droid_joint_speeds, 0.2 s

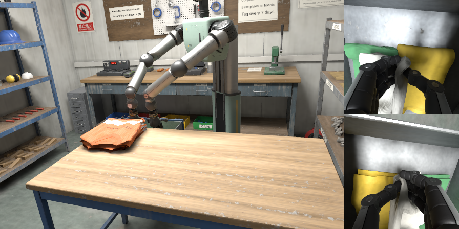R joints 64 9 -118 42 -57 -1 -100, 555 -191 714, -4 -14 -99, -62 -77 13, 4, tips 0 -7 143, 23 5 144, 0 14 148, -23 9 145. L joints 60 -9 -116 45 -56 1 11, 446 -58 712, -14 -6 -99, 73 67 -14, 8, tips 0 10 143, 23 -10 146, 0 -16 147, -23 -11 146. Torso joints 850. Base. Camera 1151 1486 1449, -45 -83 -33, -86 50 -8

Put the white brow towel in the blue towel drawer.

[0.08, 0.16, -0.11, 0.35, 0.23, -0.07, -0.36, 1.00, 0.000, 0.000, 0.000, 0.000, 0.000, 0.000, 0.000, 0.000, 0.000, 0.000, 0.000, 0.000, 0.03, -0.05, -0.11, 0.03, 0.02, -0.07, 0.11, 1.00, 0.000, 0.000, 0.000, 0.000, 0.000, 0.000, 0.000, 0.000, 0.000, 0.000, 0.000, 0.000, 0.000, 0.000, 0.000, 0.00]
